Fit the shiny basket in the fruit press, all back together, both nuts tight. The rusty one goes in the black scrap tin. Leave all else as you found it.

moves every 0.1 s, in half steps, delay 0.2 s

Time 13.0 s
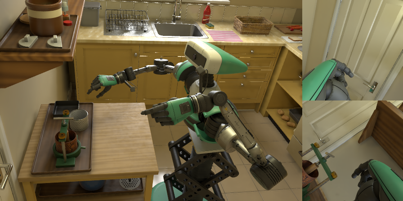C533 R435704563434574486444439445035t515513625i516581625m506543575r490540566l478539560e524704652 L502640445423552538557527578040t515491625i515416625m506456575r490460566l479460560e610680420

R463484476504512483500t501515498i501484498m500500498r500500498l501500498 L403586559460538492500t500491499i500510499
R461486478504512483500t500502500i500499500m500500499r500500499l500500499 L403586559460538492500t501473495i502526494m500500497r500499498l500500498
R460486476503514481500i499503500m500500501r500500501 L403586559460538492500t500499500i500498500m500500501r500500501l500499500
R461488478503514481500m500500501r500500501l500500501 L403586559462538492500r500500501l500500501
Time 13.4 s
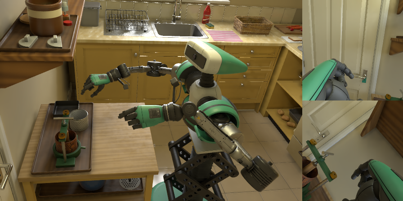C533 R428701558443582493432448448022t516520624i516571625m506543573r490540565l479539559e513703642 L483658457438567541577540550025t515482624i515428625m506456573r490460565l479461559e596678416

R463490476504512483500 L401584560462538492500m500500502l500500501
R461492478504512483500i500501500 L403580559462538492500
R463494479504512483500 L404572557462536492500e375522517
R464496480504512483500 L405566556464534493500t500501500e379516528
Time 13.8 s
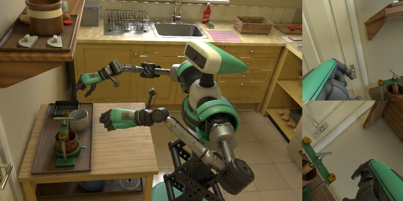C533 R421700554454589500422459453030t515516625i515578625m506543574r490540566l479539560e504699630 L464675468453581536588544516029t515484624i515422625m506456574r490460566l479461560e572682415

R466500481504510485500 L407556554465532494500
R467502483504510485500e479472451 L409552551468532494500
R469504484503510487500 L410544550468530494500
R470506485503510487500 L413538547471528494500
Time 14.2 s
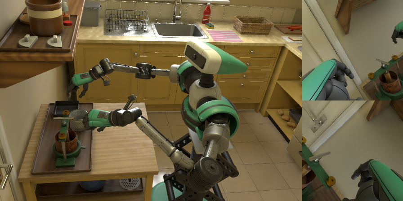C533 R414700550465594506414470459030t515516625i515578625m506543574r490540566l479539560e499694619 L446688479466591525591539484030t515485624i515422625m506456574r490460566l479461560e549685422

R472510487503510487500 L414534545473526495500
R472508487502508488500 L417530542473526495500
R475510486503508490500 L418528543473524495500
R478508489502508491500 L418528543473524495500
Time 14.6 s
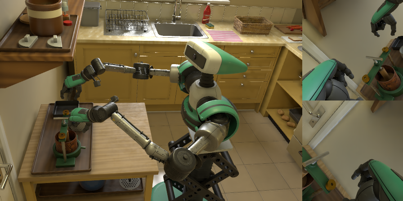C533 R408702547475596510409480464030t515516625i515578625m506543574r490540566l479539560e496690608 L429696487474596512587529459031t515485624i515422625m506456574r490460566l479461560e529685435

R484506491502506491500 L423528542474524496500
R487504494502504494500 L429522537477522496500
R493502496 L448518527483516496500
R497500497500502500500 L474508515490508499500
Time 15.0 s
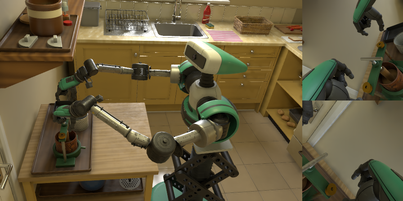C533 R404703545482598512406487468030t515516625i515578625m506543574r490540566l479539560e495686600 L413702495479598499579516441031t515485624i515422625m506456574r490460566l479461560e515681456

hold
R501498498500500500500 L501498498
hold
hold
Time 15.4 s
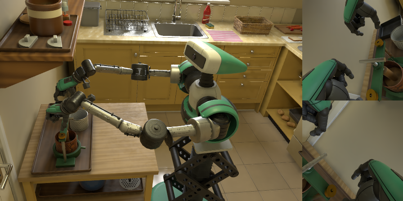C533 R403704545483598513406488469030t515516625i515578625m506543574r490540566l479539560e495686599 L408704498480598494576512436031t515485624i515422625m506456574r490460566l479461560e512680462

R504520495490500497500t500503500i500498500 L507520498509500492500t500497500i500502500
R511542491480500493500t500505499i500496500 L514538493517500486500t500495500i500504500
R510560488475500492500t501518497i502484498m500500498r500500498l500500498 L515554489520500483500t501481497i501518497m500500498r500499498l500500498
R508558488478500495500t500503500i500498500m500501500r499500500l501500500 L512552492517500486500t500499500i500501500m499500500r499500500l501500500
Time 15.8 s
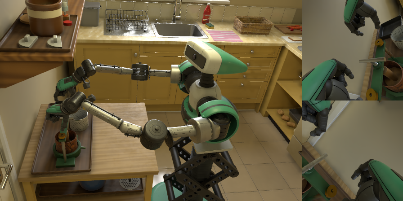C533 R404706544485598509406488470028t515517625i515577625m506543574r490540566l479539560e495689601 L409706497483598498576512436029t515483624i515423625m506456574r490460566l479461560e513682461

R505552494485500496500t500497501m500500501r500500501 L508546496512500492500t500503501i500497501m500500501r500500501l500500501
R504540498t499492501m500500501r500500501l500500501 L504534498t499508501r500500501l500500501
R503520500 L503520500e501504493
Li499500500
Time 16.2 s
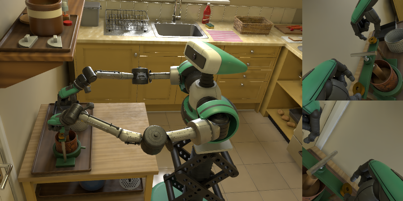C533 R405717542489599496405488471022t515522624i515573625m506544574r490540566l479539560e496696604 L411716496490599508577512437023t515479625i516427625m506457574r490460566l479461560e513688460

R500498500
hold
hold
Rt500506500i500495500 Lt500495500i500506500
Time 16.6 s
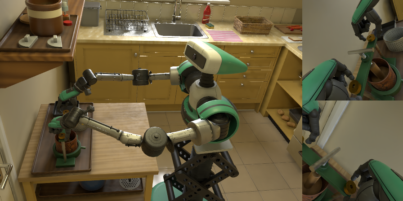C533 R405719542489599496405488471025t515519624i515574625m506544574r490540566l478539560e496697604 L412718496490599508577513437025t515481624i515426626m506457575r490460566l478461560e514687459

hold
Ri500495500 Lt500495500i500506500
Rt500504500i500495500 Lt500496500i500501500
Rt500504500i500495500 Lt500496500
Rt500502499i500497499 Lt500501500i500503499
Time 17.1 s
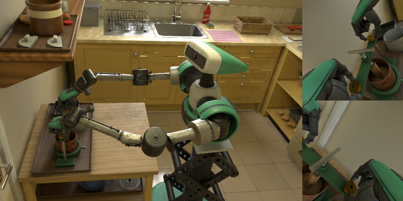C533 R405719542489599496405488471016t515525624i515569626m506544574r490540566l478539560e496697604 L411718496490599508577513437017t515475624i515430626m506457574r490460566l478461560e514687459

Rt501511497i501489497m500500498r500500498l501500498 Lt501493498i502512497m500500498r500500499l500500499
Rt502519495i503481494m500500497r500500497 Lt502484496i503520495m500500497r500500497l501500497
Rt502522494i503478493m500500497r500500497l501500497 Lt502478493i504525492m500500497
Rt502522493m500500497r500500497 Li503523493m500500497r500500497l501499497
R502498501500494500500i503478493m500500497r500500497l501500497 L500498500500492500500m500500497r500500497
R502498501500480500500m500500497r500500497 L502498501500480500500i502523492m500500497l500500498
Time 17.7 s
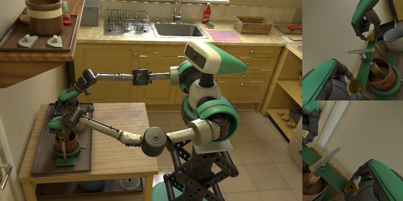C533 R405719542489599496405488471013t515527624i515567625m506544571r490540563l479539557e496697604 L411718496490599508577513437014t515473624i516433625m506456571r490460563l479461557e514687459

R502498501499470502500m500500497r500500497l500500498 L502498501500470500500m500500497r500500497l500500498
R500498500499466502500m500500497r500501497l500500498 L502498501500466500500
R500498500500464500500 L503498500500464500500m500500497r500499497l500499498
R500498500500464500500m500500497r500501498l500501498 L503498500500464500500
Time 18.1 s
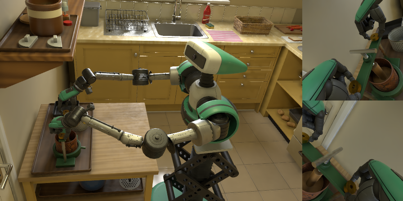C533 R405719542489599494410488458013t516528624i515567625m507544567r490540560l479539554e497697605 L411718496490599506585512449014t515473624i515433625m507456568r490460560l479460554e515687456

R501498498500472500500 L502498501500472500500m500500497r500499498l500499498
hold
Rm500501498r499501499l500501499
R501498498 Lm500499499r499499499l500499499
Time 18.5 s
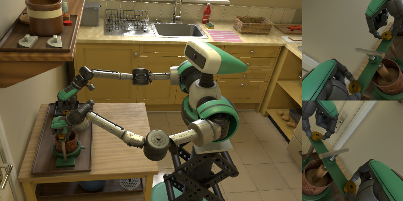C533 R405719542491599492421488440013t516527624i515567625m507544564r490541557l479540552e496696604 L411718496489599504594512469014t515474624i515433625m507456564r490459557l478459552e516687454

hold
Rr500502499l500501499
hold
L503498500
L504496498
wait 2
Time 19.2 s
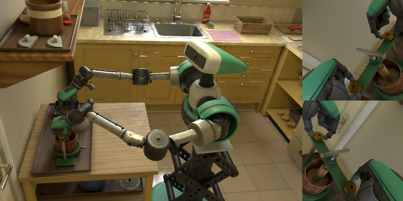C533 R405719542491599492421488440013t516527624i515567625m507545562r490543556l478542551e496696604 L411718496489599504594512469014t515473624i515433625m507455563r490458556l478458551e516687454

R503500500t500511497i501489497 L513496506t501489498i502512497
R502500501502498501500t500501500i500500501 L525494511t500501500i500501500
R496500507t500499500i500501500 L534494513i500500499
R494500513t500499500i501502500 L533496507t500505500i500502499
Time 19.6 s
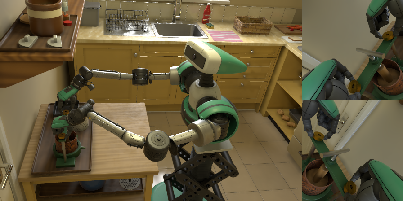C533 R405719542491599492422488439015t516526624i515567625m507545562r490543556l478542551e496696604 L413718497488599504594512469013t515471623i514429626m507455563r490458556l478458551e517687452

R494500516t499499500i500502500 L519498484t500504500i501504499
R500498516t500497500i500502500 L501498462500498500500t500504500i501505499
R510498522t500495500i500504500m500499504r500498503l501498503e504504529 L495498444t501505500i501505499m500501504r500500503l501502502
R522498521t500496500i500504500m500499506r500499503l500499503e508510541 L491498437t500504501i499507499m500501507r500501504l500501503
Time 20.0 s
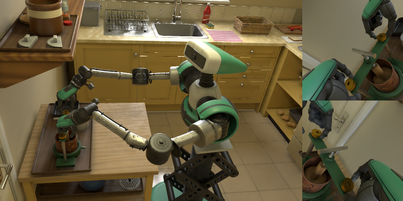C533 R404720545490599493422488439018t516524624i515570626m507545562r490543556l478542551e496696605 L416717497488599504594512468023t515476623i516421626m507455563r490458556l478458551e519687449

R530498499m500500506r500498506l501498506 L464498472i499514499m500502507r501503505l501502506
R535498472m500500506r500500504l500499504 L436496519i500513499m500500506r500501505l500501504
R542498460m500500506r500500502 L450496552i500502500m500500504r500500504e462482575
R541498461i503489499r500500502l500500502 L487496555i500498500r500499503l500500502
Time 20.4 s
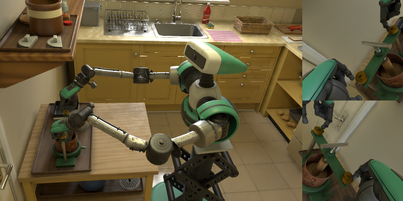C533 R408720546490599493421488439028t516520624i513583626m507544569r490541562l478540556e498698610 L409717491489599504594512469022t515480624i515429625m507457571r490460562l478460556e515687455

R498496462i503487499r500500502 L510496553i500497500m500499502r500500502
R448496459i502488498l501500502 L513498556t508495500i500498500r500500502
R433498483i500498500r500500502 L534498529t511491500l501500501
R446504517499500502500t499500500i499502500 L561502484t508489499
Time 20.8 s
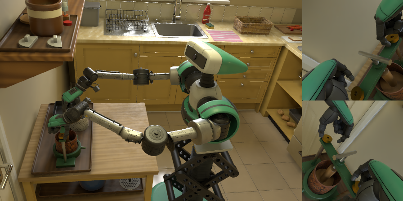C533 R408719537490599493422488439022t516520624i516571625m507544574r490541564l478540558e496696603 L409717501488599504594512469031t510488625i515427625m507456574r490460565l478460558e513685460

R456500536496500505500l500500501 L554502452t502497500
R459500542495500509500r500499501 L521498447t498501500l500501501
R497504547498500506500t490511500i500501501 L493502444
R545506543503500497500t493512499 L484508442i499507499
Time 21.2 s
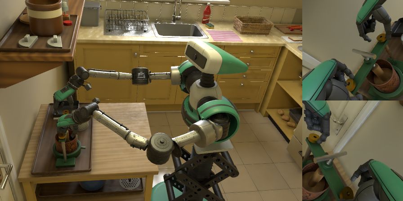C533 R399718542488599491422485439031t518512625i515573625m507544574r490541565l478539559e496692598 L417716497487599504594514469026t517479624i516420626m507456574r490460566l479461559e519687449

R567504517505500494500t499503500 L462506473i499508499e482490527
R557498483t501499500 L437508512i499506500
R545500462 L447500547i500502500
R543500458i502491499e504506508 L483500554i500499500
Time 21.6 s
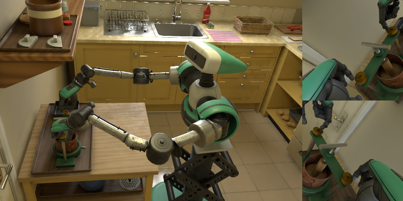C533 R407719546489599493421487439027t514521624i513582626m507544574r490540566l478539560e498699610 L409717491488599504594512469023t515480624i515428625m507456574r490460566l479461560e516686454

R504498459i503486499 L507494553i500498500
R453494457i502488498 L512496557t506495500
R433498480i500498500 L531498534t510491501
R445502516i499502500 L560502488t508488500
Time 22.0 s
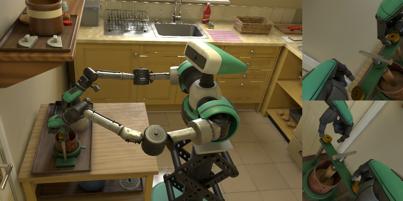C533 R408719537490599492422488439023t515520624i516571625m507544574r490540566l478539560e496697604 L409717500488599504594512469032t510489624i515427625m507456574r490460566l479461560e513685460

R456500536498500506500i499503501 L556502453t502495500
R459500542497500510500 L523498446t499500500
R494502544498500506500t490512499 L494502445t498502500e511496481
R542506543503500497500t493512499 L487508441i499506500
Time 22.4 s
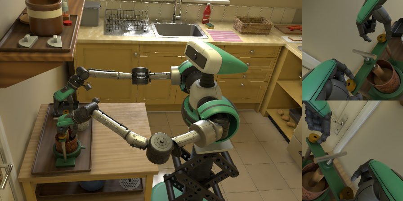C533 R399718542488599491422485439032t518512625i515574625m507544574r490540566l478539560e496692598 L417716497487599504594514469025t517478624i516421626m507456574r490460566l479461560e519687449

R565506519505500494500t499503500 L466506471i499508500
R557498485t501499500 L437506509i499506500
R545498465t502498500 L444502544i500502500
R545498459t502499500i503492499 L480500554i500499500
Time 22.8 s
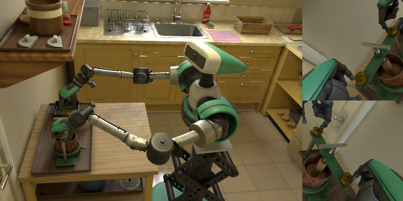C533 R407719546489599493422487439026t513521624i513581626m507544574r490540566l478539560e497699610 L410717491488599504594512469023t515480624i515428625m507456574r490460566l479461560e516686454

R510498461i503487499 L507496553i500498500
R458496457i502487499 L512496560
R434498476i500497500 L529498537t510492500
R444502510i500501500 L558500494t509488500e537502426
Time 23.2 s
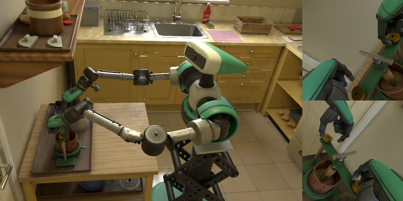C533 R408719537490599493422488438023t515520624i516572625m507544574r490540566l478539560e496697604 L409717500488599504594512470033t510489624i515426625m507456574r490460566l479461560e513685460

R455502535497500503500i500503500 L557502454t502495500e544504417
R458500540495502509500t492504500 L525500445t499500500e526498454
R488502545496500507500t490510499i499501500 L496502446t498502500e510498482
R536506547501500498500t492513499 L487508441i499506499e510502485
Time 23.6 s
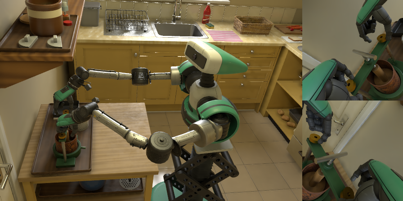C533 R400718542489599491422486439033t520510625i516573625m507544574r490540566l478539560e496692598 L417715497487599504594514469025t517478625i516421626m507456574r490460566l479461560e519685449

R564506523505500494500t498505499 L468506467t499501500i499508499
R560500488t501500500 L438506505i499507500
R547498466e504510517 L442502543i500502500
R546500461i502493500e504508511 L477500554i501499500
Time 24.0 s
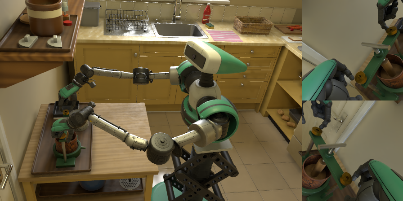C533 R407719547489599493422487439025t513522624i513580625m507544574r490540566l478539560e498699610 L410717491488599504594512469023t515480624i515428625m507456574r490460566l479461560e516685453

R512498461i503487500e496494480 L506496552
R462496455t500499500i502486499 L510494559t506495500i500498500
R434496473i501495500 L526496540t510492500
R443502509i500501500 L557500498t509488499
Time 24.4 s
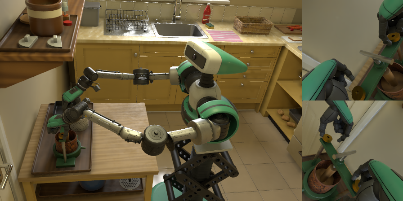C533 R409719537490599492422487439023t515520624i515572625m507544574r490540566l478539560e496697605 L408717500489599504595512470033t509489624i515427625m507456574r490460566l479461560e513685460

R456502533497500503500 L559504458t503494499
R458500540495500509500t493504500i499502500 L530500447t499500500e530502449
R482502545496500507500t490510500 L497500448i500501500e512496479
R527506552501500498500t493513499i500501500 L488508440t498502501i499506500e511498483
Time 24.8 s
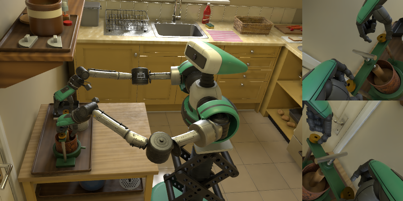C533 R400718541489599491422485439033t519511625i515573625m507544574r490540566l478539560e496692598 L417715497487599504594514469024t517478624i516421626m507456574r490460566l479461560e519686449

R550506543505500494500t498505499 L496508449i499508499
R537498521t501500500 Li499507499
Rt502498500 L503504490
Li500500501
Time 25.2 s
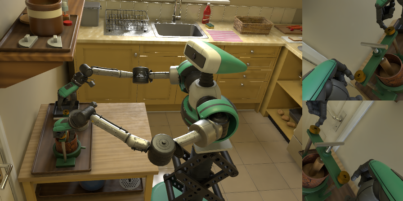C533 R405719549490599492422487439022t513522624i515574625m507544574r490540566l478539560e497697610 L416717488488599504594513469023t515480625i515427625m507456574r490460566l479461560e521686446

Rt501499500 Li500498501
hold
hold
L500498500
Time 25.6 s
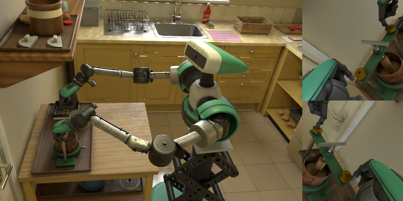C533 R405719549490599492422487439024t515520624i515574625m507544574r490540566l478539560e497697610 L416717488488599504594512470024t515480625i515426626m507456574r490460566l479461560e521686446

L499500502
hold
hold
hold
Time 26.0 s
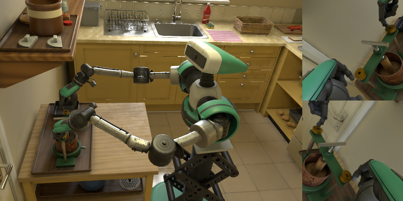C533 R405719549490599492422487439024t515520624i515574625m507544574r490540566l478539560e497697610 L416717488488599504594512470024t515480625i515426626m507456574r490460566l479461560e520686447

R517498480 L463500521
R534498460 L432500540
R543498455 L448500555
R543498455i502491500 L487498552
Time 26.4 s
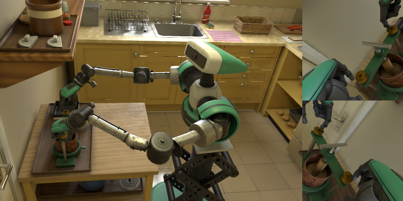C533 R407719547490599493421487439028t515520624i513582625m507544574r490540566l478539560e498698610 L409717492489599504594512469024t515480625i515426626m507456574r490460566l479461560e515685455

R502496454i503486500 L511494552
R451496456i502487499 L513496556t508493500
R432498484i500497499 L532498530t510490500
R446504520i499502500 L560502485t507489499e540502419
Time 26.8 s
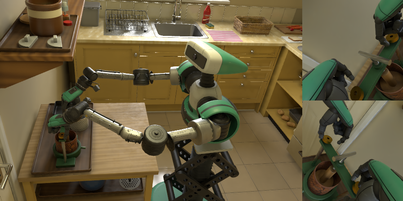C533 R408718536490599492422487438023t515520624i516572625m507544574r490540566l478539560e496696603 L409716501488599504594512469031t511487625i515426626m507456574r490460566l479461560e513685460

R458502537498502506500 L554502452t501497500
R461500543497502510500t491505500 L523498446t498501500
R495504549498500506500t490511500i500501500 L493500444
R545506546503500497500t492513499 L482500438t499502500i499509499
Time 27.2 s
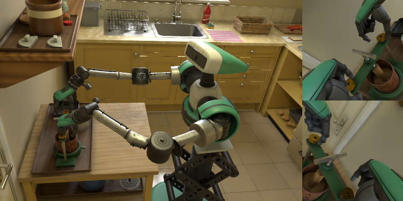C533 R400718542488599491422485439033t519511625i515573625m507544574r490540566l478539560e496692598 L418716498488599504594513468026t516478624i517419626m507456574r490460566l479461560e519686449

R568506516505500494500t498504499e513536577 L462500465i498514498
R559496480t501499500 L441496510t500501500i499513498
R547496464 L453494546i499503499
R542498463i503490500 L485496555i500498501
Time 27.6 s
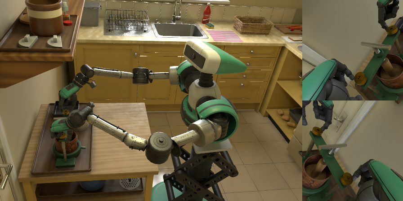C533 R408719546489599493421487440026t513522624i513582625m507544574r490540566l478539560e497698610 L409717491489599504594512469023t515480624i515429625m507456574r490460566l479461560e516685454

R503496463i503487500 L506496555i500497501
R451496459i502489499 L509496557t507494500
R432498479i500498500 L529498530t509490500e512496473
R444504513i499502500 L560502485t506489499
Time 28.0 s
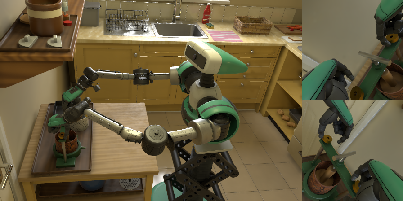C533 R408718537490599492422487439023t515520624i516571625m507544574r490540566l478539560e496696604 L409716501488599504594512469031t512488625i515427625m507456574r490460566l479461560e513685460

R457500535498500506500 L557502451t501497500
R459500542495500509500t492505499 L524500447t499501500
R491502548498500506500t490511499i500501500 L494502445
R541506545503500497500t492514499 L485506437i498506499
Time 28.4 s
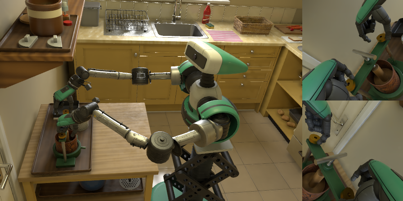C533 R400717542488599491422485439033t519510625i515573625m507544574r490540566l478539560e496692598 L418716498487599504594514469025t516479624i517421626m507456574r490460566l479461560e519685449

R565506519t498504500 L463508466t499501500i499508499
R557500485503500497500t501500500 L437508507i499507499
R545498465t502498500 L444504544i500503500
R545498459t502498500i503491500e504506508 L480498554i500499500
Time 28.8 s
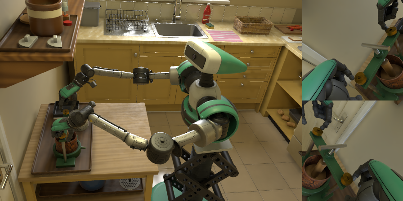C533 R407718546489599493421487440026t513522624i513582626m507544574r490540566l478539560e498699610 L410717491488599504594512469023t515480624i515428625m507456574r490460566l479461560e516685454

R510498461i503487499 L508494552
R455496457i502488499 L512496557t506495500
R433498477i500498500 L527498536t510491500e510496479
R443502512i499502500 L557502491t507488500e537498426
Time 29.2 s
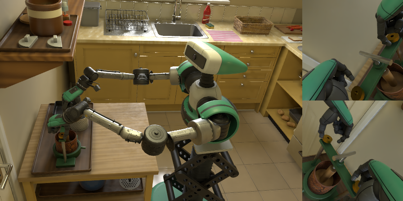C533 R409718537490599492422487439023t515520624i516571625m507544574r490540566l478539560e496697604 L409716501488599504594512469032t511488624i515427625m507456574r490460566l479461560e513685460

R457502535497500503500 L557502454t502496500
R459500542495500509500t492504500 L527498447t499501500
R488502545496500507500t490510500 L496502446t498502500i500501500
R536506547501500498500t492513499 L487508439t498502500i499505500
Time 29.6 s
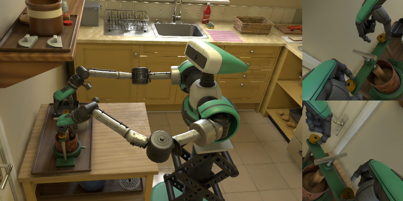C533 R400717541489599491422485439033t520510625i515573625m507544574r490540566l478539560e496691598 L417715497487599504594514469025t517478624i516422625m507456574r490460566l479461560e519685449

R563506522505500494500t498505499 L467508464i499508500
R557500488t501500500 L438508502i499508500
R541498464 L442504543i499504500
R541498458i502493500 L476500553i500499500
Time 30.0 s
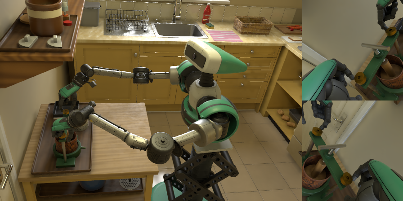C533 R407718546489599492422487439026t513521624i513580625m507544574r490540566l478539560e498698610 L410716491488599504594512469023t515480624i515427626m507456574r490460566l479461560e516685453

R511498462501498498500i503488500 L506496552
R463496460i502489500 L510496559t506495500
R440498481i500497500 L530498539t510492500e508496478
R448502511i499501500 L558502494t509488500
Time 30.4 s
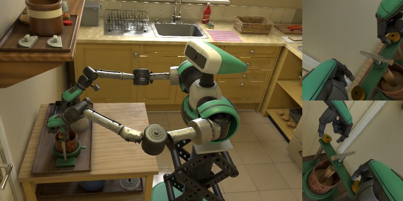C533 R408718538490599493422488439023t515520624i516572625m507544574r490540566l478539560e496697604 L408716500489599504594512470032t510489624i515427626m507456574r490460566l479461560e513684460

R462502533499500502500 L557504454t502495500
R466496531499500504500i500502500 L527498447t499500500
R496498533t494510499 L498498446
R538500535500500500500t496509499e511532577 L489500436t498502500
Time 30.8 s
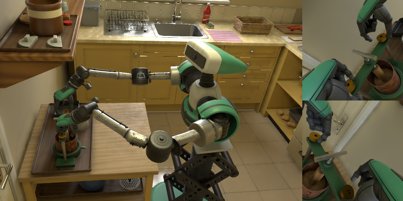C533 R400718542490599492422487439030t517514625i515573625m507544574r490540566l478539560e496692598 L417716498488599504594513469025t517478624i517421626m507456574r490460566l479461560e519685449

R558502518t500502500 L470500458i499511499
R553498487t501499500 L441496505i499514498
R542498470 L446494546i500505499
R537500469i502493500 L477498554i500499500
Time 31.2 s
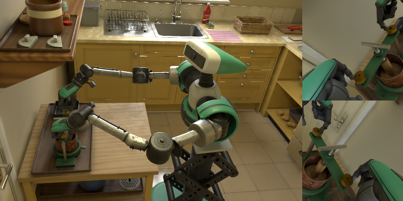C533 R407718545489599492422487439026t514521624i513580626m507544574r490540566l478539560e497697609 L410716491489599504594512469023t515480624i515428625m507456574r490460566l479461560e516685453

R503500471501500498500i501490499 L503500552
R459498465i501492499 L508498559t506496500e494494516
R442498479i500498500 L527500536t509491500e510496479
R453502510i500502500 L557502491t508488500e538504425
